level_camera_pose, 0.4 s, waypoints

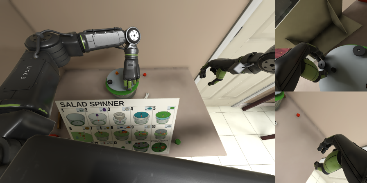R 327 366 315, 0 100 -1, -31 1 95, 33, tips 15 23 124, 24 71 125, 7 70 125, -10 40 66, -21 39 60. L -45 423 330, 0 100 0, 3 0 100, 29, tips 16 -25 124, 24 -68 125, 7 -69 125, -10 -42 58, -22 -41 53. Base. Head 9 56. Camera 563, 0 83 56, 100 0 0
R582592329500600499469501595033t500500500i500500500m500500500r500500500l500500500 L489606333500600500503500600029t500500500i500500500m500500500r500500500l500500500 B500500500 E500500

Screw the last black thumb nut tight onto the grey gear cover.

R582591329499600500469500595034 L489606332500600500458500591030t499501500i499499500r500501505l501501505 E502500
